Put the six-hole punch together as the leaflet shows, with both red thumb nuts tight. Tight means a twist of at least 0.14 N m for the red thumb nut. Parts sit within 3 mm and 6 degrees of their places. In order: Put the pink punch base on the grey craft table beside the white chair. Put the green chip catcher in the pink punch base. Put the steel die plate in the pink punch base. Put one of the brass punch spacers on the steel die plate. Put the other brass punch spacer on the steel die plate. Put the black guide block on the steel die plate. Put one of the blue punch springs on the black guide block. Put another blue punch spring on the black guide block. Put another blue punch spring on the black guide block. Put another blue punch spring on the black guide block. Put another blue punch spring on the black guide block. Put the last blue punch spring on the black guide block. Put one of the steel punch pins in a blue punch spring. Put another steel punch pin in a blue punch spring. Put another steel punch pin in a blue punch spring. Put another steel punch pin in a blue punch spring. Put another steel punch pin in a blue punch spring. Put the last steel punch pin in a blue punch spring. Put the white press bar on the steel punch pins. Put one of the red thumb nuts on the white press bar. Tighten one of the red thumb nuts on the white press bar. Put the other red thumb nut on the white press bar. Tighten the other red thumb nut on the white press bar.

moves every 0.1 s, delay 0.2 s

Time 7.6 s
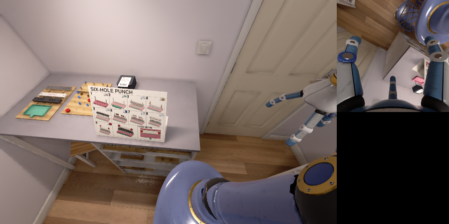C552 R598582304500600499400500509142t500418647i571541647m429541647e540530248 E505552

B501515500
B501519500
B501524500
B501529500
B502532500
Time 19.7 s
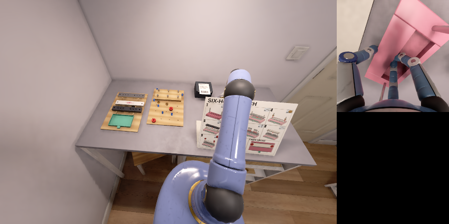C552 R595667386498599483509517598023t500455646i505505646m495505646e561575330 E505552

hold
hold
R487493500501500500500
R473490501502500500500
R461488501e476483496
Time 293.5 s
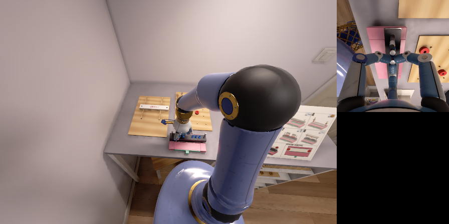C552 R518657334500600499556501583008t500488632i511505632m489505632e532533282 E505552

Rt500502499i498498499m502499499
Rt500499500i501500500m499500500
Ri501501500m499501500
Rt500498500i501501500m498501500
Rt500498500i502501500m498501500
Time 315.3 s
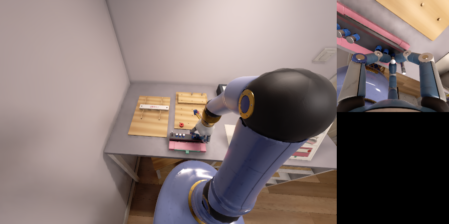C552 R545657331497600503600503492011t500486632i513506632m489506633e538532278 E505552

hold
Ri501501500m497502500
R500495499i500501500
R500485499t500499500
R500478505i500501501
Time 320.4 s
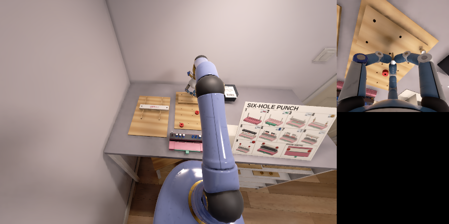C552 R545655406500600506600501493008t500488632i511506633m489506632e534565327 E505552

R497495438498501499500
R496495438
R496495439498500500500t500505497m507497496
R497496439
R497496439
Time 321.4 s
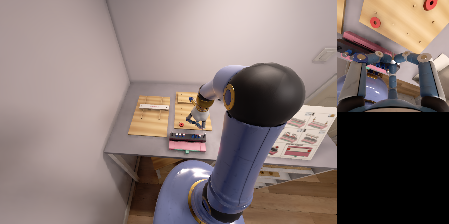C552 R541650340500600505600501493008t500488632i511506632m489506632e536532280 E505552

R499498478
R499499487
R500499495t500503498i495496496m504498497
hold
R500500501499500500500
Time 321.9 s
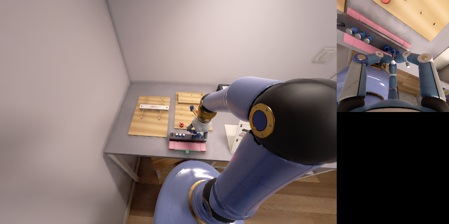C552 R540650331500600504600501493008t500488632i511506632m489506632e539530271 E505552

R500500500
hold
R500500500
R500501501
R499502501
R499502500
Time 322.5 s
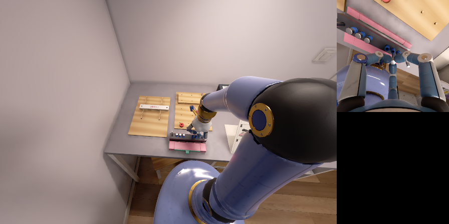C552 R540650331500600503600500493008t500488632i511505632m489506632e538530272 E505552

R500503500
R501503500
R501504500
R500505500
R500505500
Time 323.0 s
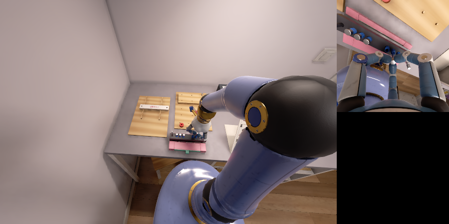C552 R540651331500600503600500493008t500488632i511505632m489506632e538531273 E505552

R500505500
R500505500
R500506500
R500505500
R500504499
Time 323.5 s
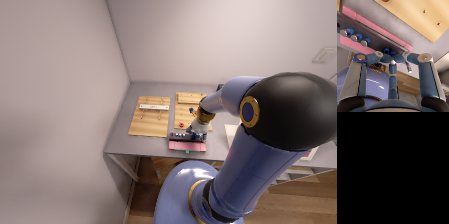C552 R540654331500600503600501493008t500488632i511505632m489506632e537531276 E505552

R500504499
R500505500
R500505500
hold
hold
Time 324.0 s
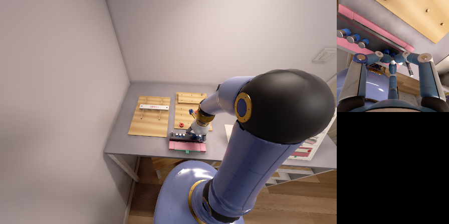C552 R540657331500600503600501493008t500488632i511505632m489506632e536532278 E505552

hold
hold
Rt500502499i497498498m503499499
Rt500501500i499500500m501500500
Rt500499500i501500500m499500500
Rt500498500i501500500m499501500
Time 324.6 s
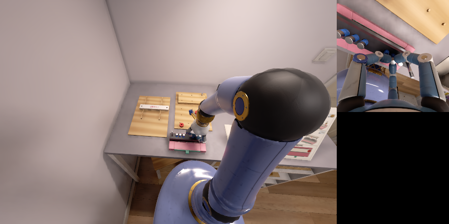C552 R540658331500600503600501493009t500488632i511506633m489506633e536532278 E505552

Rt500498499i502501499m498501499
Rt500497499i502501499m498501499
Rm498501500
Rt500498500i502501500
R500495500
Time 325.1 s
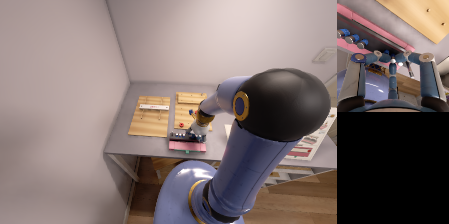C552 R540658331500600503600501493014t500484632i514507632m487507632e536532278 E505552

R500484501i501501500m499501500
R503479510
R509487532
R514498552
R517504561
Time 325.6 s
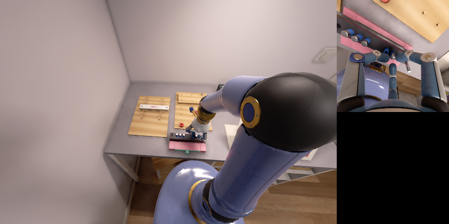C551 R541651335500600503600501493018t500483632i515508632m485508632e537532278 E505552

R518505562
R518505562
R518505564502500500500
R518505563
R518504563502500499500
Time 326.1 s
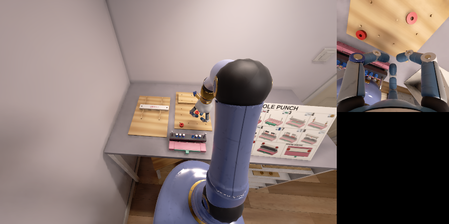C552 R550653367500600502600501493018t500483632i515508632m485509632e535544304 E505552

R517505563
R516505562
R517505560503500500500
R516505555
R513504547
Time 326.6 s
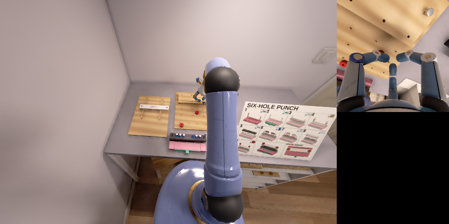C552 R560655400501600503600500492018t500483632i515508632m485509632e540566327 E505552

R510503538
R507502527
R505502516
R502501508
hold
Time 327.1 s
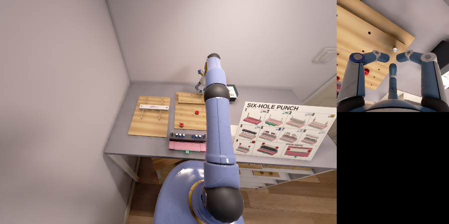C552 R566657420501600504600500492018t500483632i515508632m485509632e548592339 E505552

hold
hold
R499507500
R498514500
R499516500
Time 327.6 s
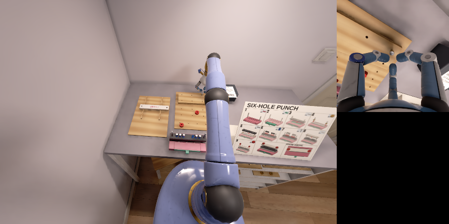C552 R566657422501600505600500492018t500483632i515508632m485509632e549593339 E505552

R500514500
R500513500
R500511500
R500506500
hold
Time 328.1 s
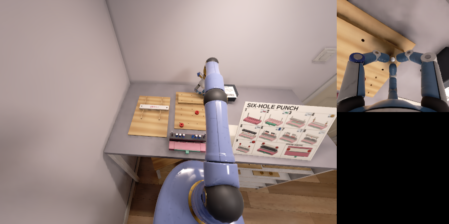C552 R566666422501600505600500492018t500483632i515508632m485509632e548595340 E505552

hold
Rt500502500i498499500m502499500
Rt500505500i496498500m504498500
Rm504498500
Rt500504500i496498500m504498500
Rt500499500i500501500m504497500
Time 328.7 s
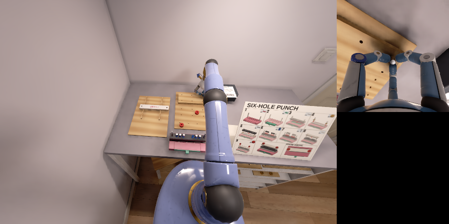C552 R566666422501600505600500492011t500487632i512507632m488507633e548595340 E505552

Rt500500499i498499498m502498498
Rt500503498i495497496m504497496
Rt500504498
Rm503499497
Rm503499498
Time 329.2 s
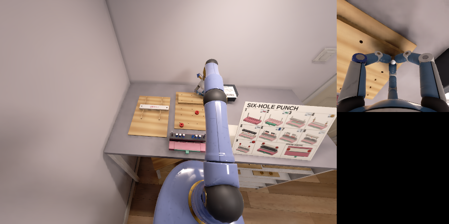C552 R566666422501600505600500492008t500487632i511506632m490505632e548595340 E505552

R500498500
R500492499m504498498
R500486498
R499484497t500503498
R498484495i495497497
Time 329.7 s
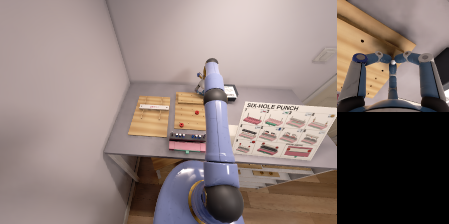C552 R566663422501600505600500492008t500488632i511506632m490506632e548593339 E505552

R496485490m504498497
R494485483i495496497
R490488468t500504498m505498497
R485492452i495496496
R482493443499500500500t500504497i494496496
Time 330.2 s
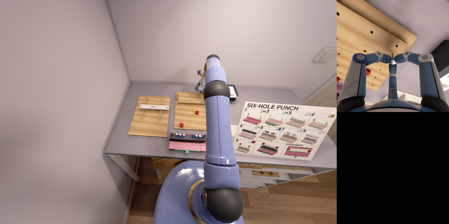C552 R563656413501600505600500492008t500488632i511506632m490506632e543575333 E505552

R481494441
R481495440
R481495440
R481495439498500500500
R481495440
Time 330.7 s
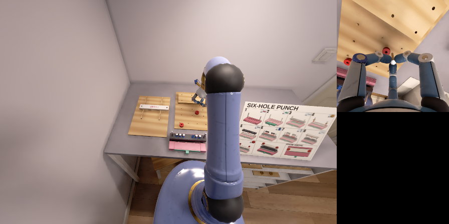C552 R552653382500600506600500493008t500488631i511506632m490506632e535548311 E505552

R481496440498501500500
R481496441
R482495443497500500500
R483495448
R485496455
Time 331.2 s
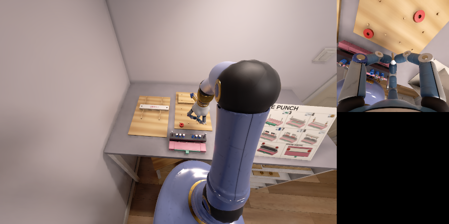C552 R542651350500600505600500492008t500488631i511506632m490506632e534535287 E505552

R488497464
R492498475
R494499482
R497499491
R499499497
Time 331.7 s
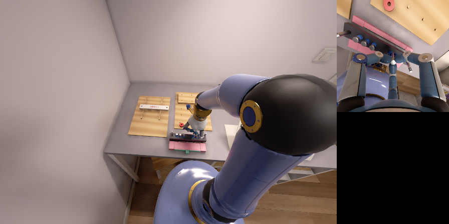C552 R536650332500600504600500492008t500488631i511506632m490506632e537531272 E505552

hold
hold
hold
R501500501499500501500
R501500501499500502500i495495496
R501502501
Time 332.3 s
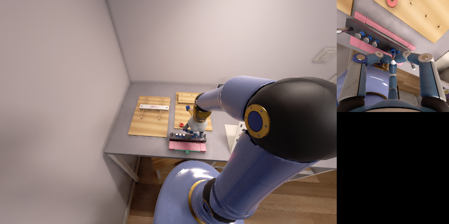C552 R535650332500600503600500492008t500488631i511506632m490506632e537531272 E505552

R500503500
R500504499
R501504499
R501505500
R500505501
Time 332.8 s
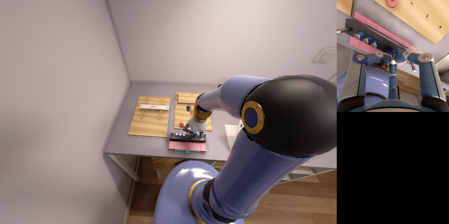C552 R536651332499600502600502492008t500488631i512505632m490506632e537531273 E505552

R499505501
R499505500
R500505499
R500505500
R500504500
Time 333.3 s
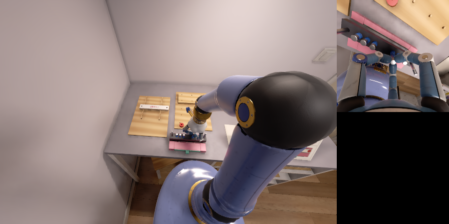C552 R535654332499600502600501492008t500488631i512505632m490506632e536531276 E505552

R500504499
R500505499
R500505500
hold
hold
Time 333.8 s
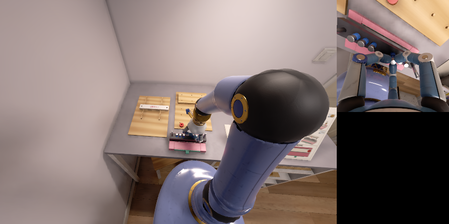C552 R535657332499600502600502493008t500488631i512505632m490506632e535532278 E505552

hold
Rt500502499i496497498m503499499
Rt500501500i499499500m501500500
Rt500499500i501500500m499500500
Rt500498499i501501499m499501499
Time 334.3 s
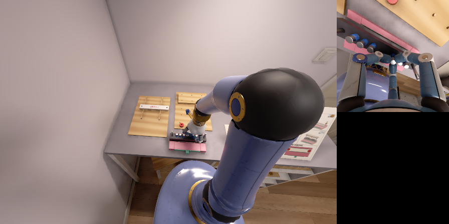C552 R535657332499600502600502492008t500488632i512506632m490506632e535532278 E505552

Rt500498499i502501499m498501499
Rt500498500
hold
Ri501501501m498501501
R500495500t500499501m498501501
